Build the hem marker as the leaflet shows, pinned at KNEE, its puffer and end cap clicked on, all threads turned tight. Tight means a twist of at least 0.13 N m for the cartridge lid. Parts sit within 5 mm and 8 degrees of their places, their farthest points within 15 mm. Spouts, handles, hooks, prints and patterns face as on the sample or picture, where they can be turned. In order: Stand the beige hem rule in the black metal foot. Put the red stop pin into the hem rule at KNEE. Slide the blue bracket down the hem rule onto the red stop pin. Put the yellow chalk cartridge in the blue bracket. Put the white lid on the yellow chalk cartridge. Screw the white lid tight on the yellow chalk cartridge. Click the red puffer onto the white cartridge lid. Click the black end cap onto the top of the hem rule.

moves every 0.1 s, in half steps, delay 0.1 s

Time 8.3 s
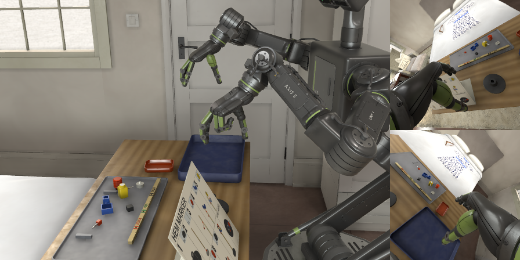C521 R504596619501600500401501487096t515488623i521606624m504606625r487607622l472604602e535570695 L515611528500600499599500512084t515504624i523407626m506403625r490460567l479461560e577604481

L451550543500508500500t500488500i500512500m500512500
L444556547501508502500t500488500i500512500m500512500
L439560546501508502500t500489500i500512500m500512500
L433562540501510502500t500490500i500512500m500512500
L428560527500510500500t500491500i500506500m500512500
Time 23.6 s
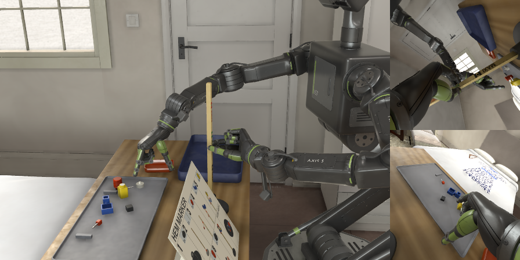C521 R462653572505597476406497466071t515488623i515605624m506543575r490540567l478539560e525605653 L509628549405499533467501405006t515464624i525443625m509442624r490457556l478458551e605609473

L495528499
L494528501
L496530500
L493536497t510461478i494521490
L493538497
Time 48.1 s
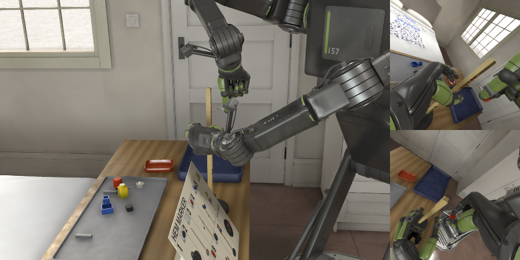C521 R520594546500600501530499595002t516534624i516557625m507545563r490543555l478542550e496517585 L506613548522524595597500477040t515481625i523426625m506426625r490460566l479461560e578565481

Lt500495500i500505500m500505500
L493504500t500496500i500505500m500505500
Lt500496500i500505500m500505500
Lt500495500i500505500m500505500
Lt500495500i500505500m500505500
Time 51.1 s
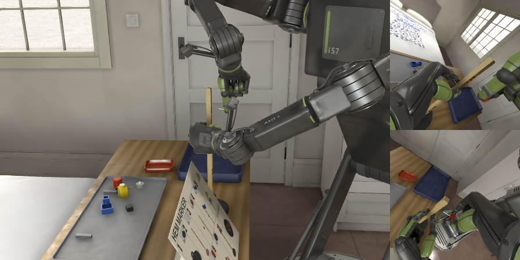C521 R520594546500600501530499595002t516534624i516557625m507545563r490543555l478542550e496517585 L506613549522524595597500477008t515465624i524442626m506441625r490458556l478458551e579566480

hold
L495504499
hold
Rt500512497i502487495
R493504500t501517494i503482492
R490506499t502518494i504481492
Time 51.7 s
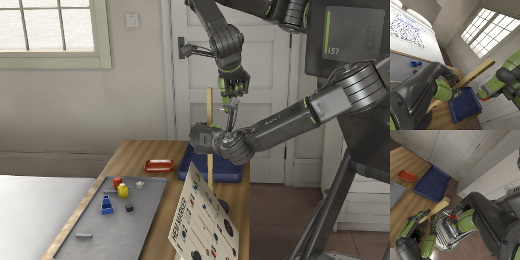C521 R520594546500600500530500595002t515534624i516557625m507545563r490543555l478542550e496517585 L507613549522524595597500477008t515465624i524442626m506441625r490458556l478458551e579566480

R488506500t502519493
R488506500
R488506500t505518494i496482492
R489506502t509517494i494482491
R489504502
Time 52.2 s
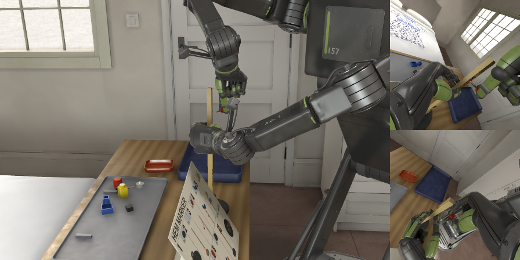C521 R518595546500600500530499595000t511538623i528552624m507545563r490543555l478542550e496518585 L507613549522524595597500477008t515465624i524442626m506441625r490458556l478458551e579566480

R487502501t506517494i493485493
R485502502
R486502504i501481492
R488504503t505519493i504479491
R487504501t504519493
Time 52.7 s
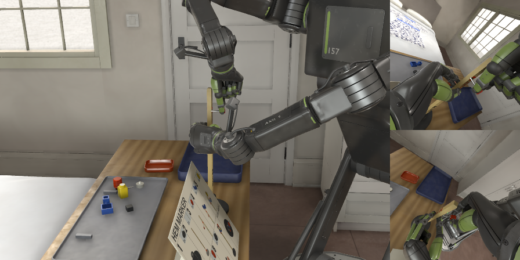C521 R515595547500600500530500595000t511535624i516556625m507545563r490543555l478542550e496518587 L507613549522524595597500477008t515465624i524442626m506441625r490458556l478458551e579566480

R487502501t503519493
R486502504
R486502504t503519493
R487502501
R491502501t504518494
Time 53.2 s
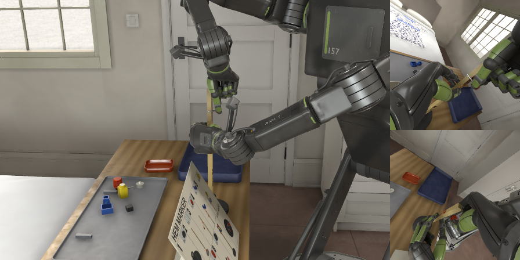C521 R512595548500600500530500595000t507535623i516555625m507545563r490543555l478542550e496518588 L507613549522524595597500477008t515465624i524442626m506441625r490458556l478458551e579566480

Lt502489497r500499500
hold
Rt505518494
Rt504514496i502486494 Lt502491497i499505498m500504498
R496502498t502505499i501496498 Lt501497499i500502499m500501499
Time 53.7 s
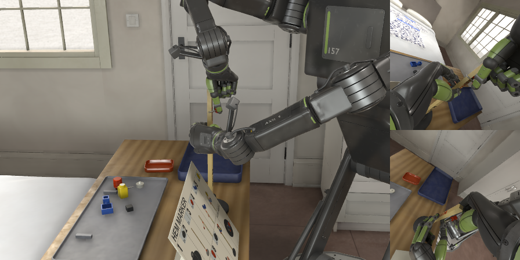C521 R512595548500600500530500595000t503535622i517553625m507545563r490543555l478542550e495518588 L507613549522524595597500477009t515465624i524442626m506441625r490457556l478458551e579566480

R496500498t503498500i500502500 L493504497t500501500i500499500m500499500e515500479
Rt503497500i500504500 Lt500503500i500497500m500497500e515500479
Rt502495500i499505500 Lt500505500i500495500m500495500
Rt506493501i498510500m500498503r500499504l500498504 L495506499499500498500t500516500i500483500m500484500r500502503l500500503
Rt508495502i499509501m500499507l500499503 Lt500519500i500480500m500481500r500501503l500501503
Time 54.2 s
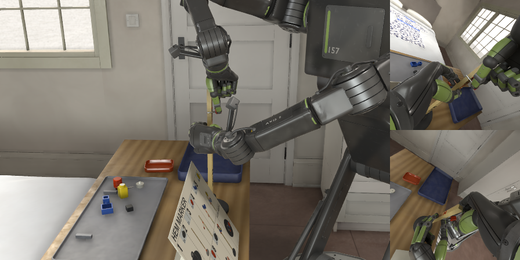C521 R512595548500600500530500595006t505531623i516558624m507545563r490543556l478542551e495518588 L506612548522524595597500477018t515470625i524437626m506437625r490457556l478458551e579567480

Rt507498502m500500506r500498506l501498505 Lr500502506l501502506
Rt505501501m500500503r500499503l501499503 Lr500500504l500501504
Rm500500502 Lt500502500r500500504l500500503
Rt502501500m500500502r500500502l500500502 L494506501r500500502l500500502
Rm500500502 Lr500500502
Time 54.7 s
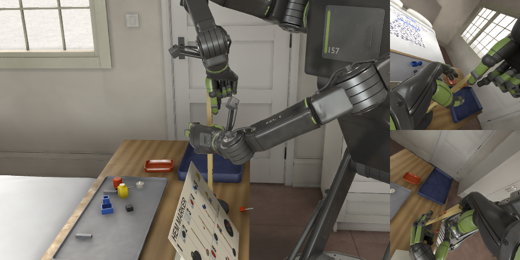C521 R512595548500600500530500595012t514528625i515566625m507543570r490541562l478539556e495518588 L506613548522524595597500477053t515487625i524419626m506419625r490459563l478460557e579567479

Rm500500502r500500502 L494506501r500500502
Rm500500502r500500502l501500502 Ll501500501
Rm500500502r500500502 Lr500501501
Rm499500502 Ll500501501
R500504500 L493504497
R508504498 L491500493
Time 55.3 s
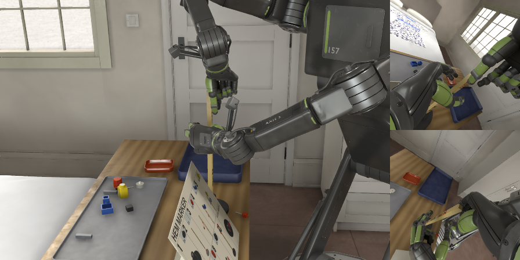C521 R512595548500600500530500595012t515528625i515566625m506543573r490541565l479539559e495518588 L506613549522524595597500477053t515487625i524419626m506419625r490460566l479461559e579567480

R524502497t500494500i499506500 L491492485e513496471
R543502498 L489484478e519496465
R559502502 L490472471498500501500e522488459
R567502507 L489458469e520472455
R562504510 L488448465498500501500
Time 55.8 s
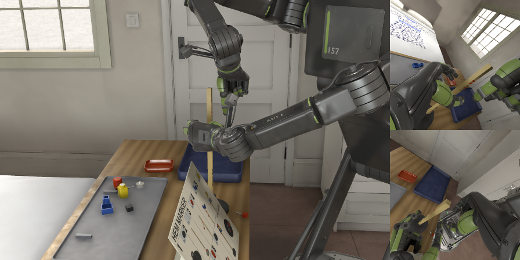C521 R521595548500600501530499595020t514523625i515572626m506543574r490541565l479539559e496517586 L505608544522524594597500477053t515487625i524419626m506419625r490460566l478461560e581566477

R545504508499502498500 L489444462
R522502506 L486442457
R507502503499500498500 L484444454
L482452450502500499500
L484460454
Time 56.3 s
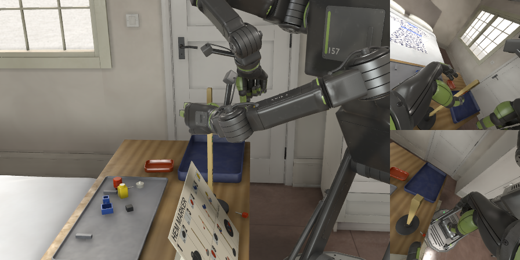C521 R532595550500600500530500595020t514522625i515572626m506543574r490541565l479539559e497516584 L503593534521526594597500478053t515487625i524419626m506419625r490460566l478461560e582556470

L486470464503500498500
L486478476
L487488487
hold
hold
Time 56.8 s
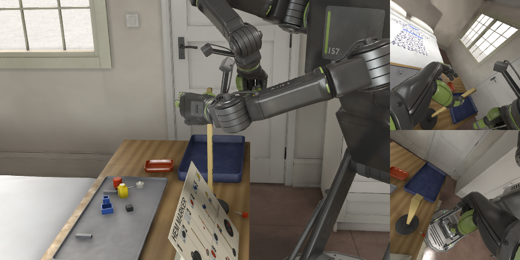C521 R532595550500600500530500595020t514522625i515572626m506543574r490541565l479539559e497516584 L501584525522524595598500478053t515487625i524419626m506419625r490460566l478461560e582552469

hold
R496502498 L493506497
R495502496 L494504494 B500501498
R494504494500498500500 L492504491500498500500 B499502495
R493504492500496500500 L493504488 B498502492
R491502489500494500500 L495504484500496500500 B498503490
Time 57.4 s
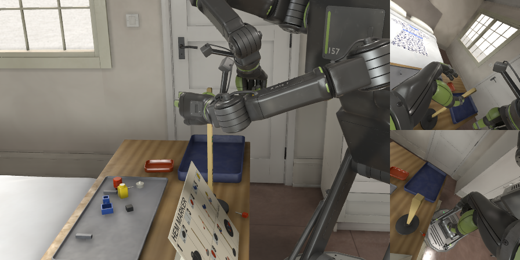C521 R532595550500600500530500595020t514522625i515572626m506543574r490541565l479539559e497517584 L501585525522524595597500478053t515487625i524419626m506419625r490460566l478461560e582552469

R490502487500494500500 L493504481500494500500 B498504487
R489502486500494500500 L493504476500494500500 B498505485
R490502483500494500500 L493504476500494500500 B497505483
R489502481500494500500 L494504474500492500500 B497505482
R487504482500492500500 L493502472500492500500 B496506480
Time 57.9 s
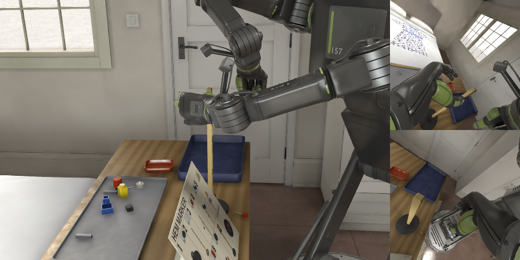C521 R532595549500600500530500595020t514522625i515572626m506543574r490541565l479539559e501517586 L501585525522524595597500478053t515487625i524419626m506419625r490460566l478461560e582552467

R486504480500492500500 L493504469500492500500 B496507479
R487502478500490500500 L495504468500492500500 B496507478
R488502477500490500500 L494504466500492500500 B496507477
R486504476499490498500e510490466 L491504466500490500500 B496507476
R485502479500492500500 L492504467499490498500 B496507476
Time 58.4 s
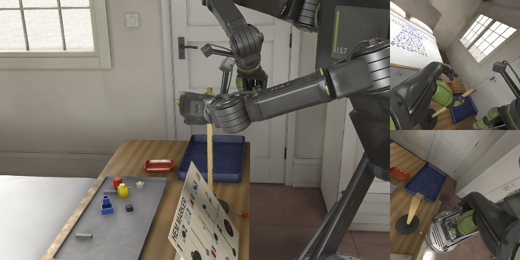C521 R532595549500600500530500595020t514522625i515572626m506543574r490541565l479539559e508517588 L501584525522524595597501477053t515487625i524419626m506419625r490460566l478461560e581551464

R485502479500492500500 L495504468499490498500 B496507477
R485504479500490500500 L493504469500492500500 B496507477
R488502479500490500500 L493504469500492500500 B496507478
R488502479500492500500 L494504471502492499500 B496507479
R487502482500492500500 L494502471502492499500 B497506480
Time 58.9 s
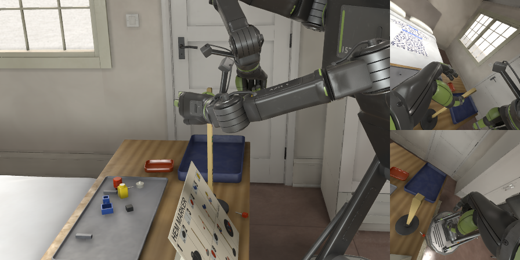C521 R532595550500600501530499595020t514522625i515572626m506543574r490541565l479539559e515517590 L501585525522524595597500477053t515487625i524419626m506419625r490460566l478461560e580550460

R490502483500492500500 L494504474500492500500 B497505482
R489504486498494501500 L492504479500494500500 B497505484
R488504488498494501500 L494504482500494500500 B497505485
R491502489 L495502484 B498504487
R494502490499496498500 L494502485500496500500 B498503490
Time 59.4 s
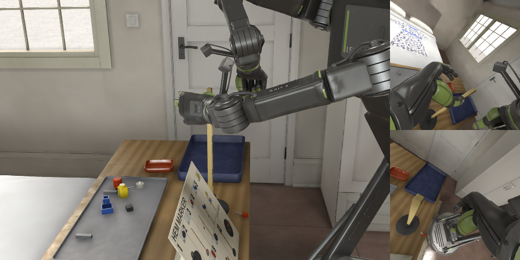C521 R532595550500600500530500595020t514522625i515572626m506543574r490541565l479539559e521518592 L501585525522524595597500478053t515487625i524419626m506419625r490460566l478461560e580550457

R493504492 L494504490 B499502493
R493504497500498500500 L494504494499498498500 B499501495
L495504499
hold
hold
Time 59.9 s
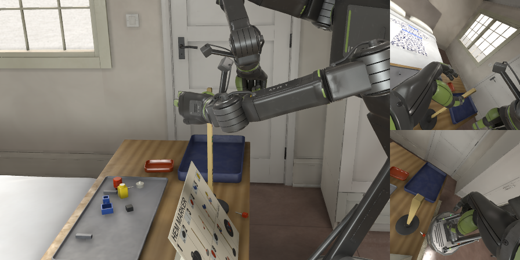C521 R532595550500600500530500595020t514522625i515572626m506543574r490541565l479539559e523518592 L501584525522524595597500477053t515487625i524419626m506419625r490460566l478461560e579550457

hold
R502512503 L496502500
R508524505501502502500
R517542509502504503500
R525556511500504504500
R529572510500506504500
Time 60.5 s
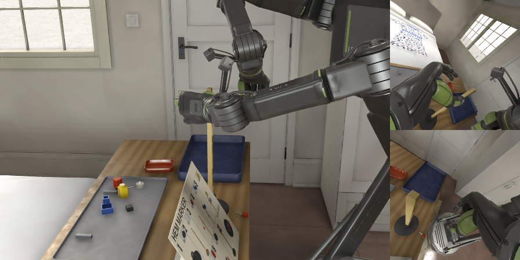C521 R534600551498600501532500595020t514522625i515572626m506543574r490541565l479539559e522520591 L501584525522524595597500477053t515487625i524419626m506419625r490460566l478461560e579550456

R530582508501506506500
R523588500501508506500
R513588490501508506500e500570458
R498590480501508506500e499598468
R488592472501508506500e507614473
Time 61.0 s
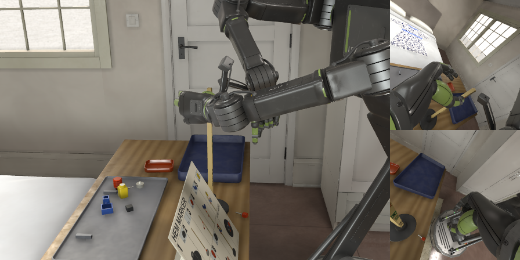C521 R541621551492600503538500593020t514522625i515572626m506543574r490541565l479539559e521534585 L501584525522524595597500477053t515487625i524419626m506419625r490460566l478461560e579550456

R481592467503510505500e517596462
R475590466503510505500
R472590465501508506500e530572449
R471586466501508506500e535576458
R474584471500508504500
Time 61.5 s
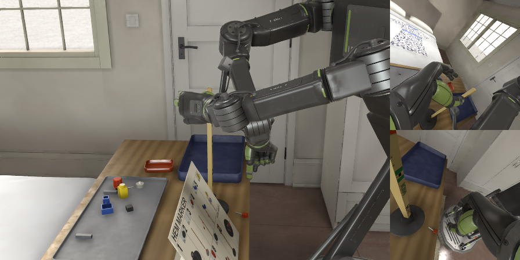C521 R536645543488599507546499589020t514522625i515572626m506543574r490541565l479539559e525559577 L501584525522524595597500477053t515487625i524419626m506419625r490460566l478461560e579550456

R475578478500508504500
R481564483
R487550489499502503500
R491534493e524530486
R495522499e516524495
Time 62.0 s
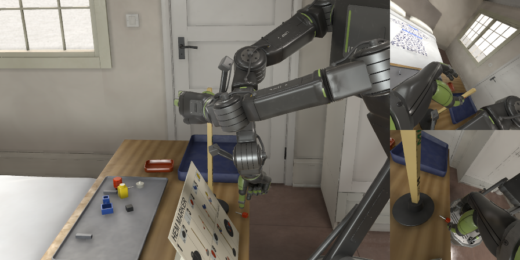C521 R530663537485599509551500586020t514522625i515572626m506543574r490541565l479539559e535574568 L501584525522524595597500477053t515487625i524419626m506419625r490460566l478461560e579550456

hold
R497506502500500500500
R497504499
hold
hold
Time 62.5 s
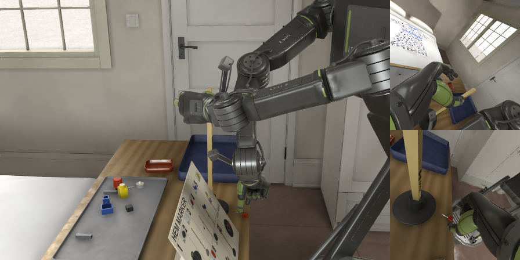C521 R530666537485598509551500586020t514522625i515572626m506543574r490541565l479539559e536578568 L501584525522524595597500477053t515487625i524419626m506419625r490460566l478461560e579550456

hold
R498506501500502500500
R498512501
R498514501500504500500e511516496
R497514499e512518497
R498514501e512516497
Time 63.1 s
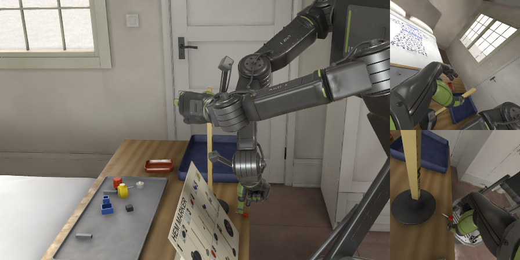C521 R530668536485598509552500585020t514522625i515572626m506543574r490541565l479539559e537579568 L501584525522524595597500477053t515487625i524419626m506419625r490460566l478461560e579550456

R497514499e513512495
R498514501e512512493
R498514501e512510493
R498514501e512510493
R497514499e512512493
